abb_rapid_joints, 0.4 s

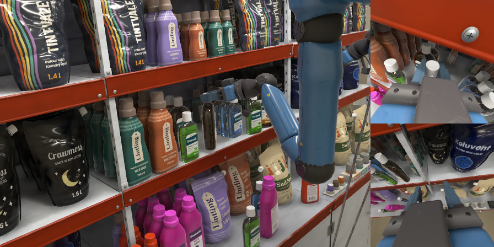R joints 13 16 137 32 -105 -18, 547 -209 569, 72 35 -60, 44 -90 0, 57. L joints -1 -6 139 -48 -68 34, 495 361 552, 71 67 -21, 69 -73 0, 32. Torso joints 819. Base. Camera -627 782 810, 92 -27 -28, -31 -95 -8
T_ROB_R: MoveAbsJ [13.3,16.1,136.7,31.7,-104.7,-17.7], vmax, fine, tool0;
T_ROB_R: g_MoveTo 56.6;
T_ROB_L: MoveAbsJ [-1.3,-6.3,138.9,-47.7,-68.3,33.8], vmax, fine, tool0;
T_ROB_L: g_MoveTo 32.1;
Set_torso [818.6];
Set_base [0.0,0.0,0.0];

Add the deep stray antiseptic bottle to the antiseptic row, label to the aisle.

T_ROB_R: MoveAbsJ [13.4,16.0,136.8,31.7,-104.7,-17.7], vmax, fine, tool0;
T_ROB_L: MoveAbsJ [1.5,-6.9,140.8,-41.5,-65.8,29.2], vmax, fine, tool0;
T_ROB_L: g_MoveTo 22.3;
Set_base [0.2,-0.1,0.0];
